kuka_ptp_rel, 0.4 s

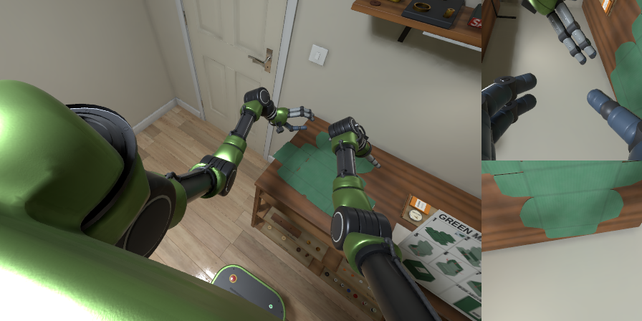R joints -21 43 47 -49 -87 -44, 780 -80 1051, 56 -6 -83, 17 98 4, 126, tips 0 -103 127, 12 102 129, -12 102 129. L joints 10 32 66 39 -83 -75, 746 137 1131, 44 -88 -15, -3 16 -99, 50, tips 0 34 145, 12 -33 147, -12 -33 147. Torso joints 787. Base. Head 33 57. Camera 95 39 1779, 45 29 -84, 54 -84 0

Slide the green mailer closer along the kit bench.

R: PTP_REL {A1 0.00, A2 0.00, A3 -0.19, A4 -0.01, A5 0.12, A6 0.14}
L: PTP_REL {A1 0.03, A2 0.14, A3 -0.35, A4 0.02, A5 0.14, A6 -0.16}
L: GRIP(50.2)
SET_torso({t1 -33.8})
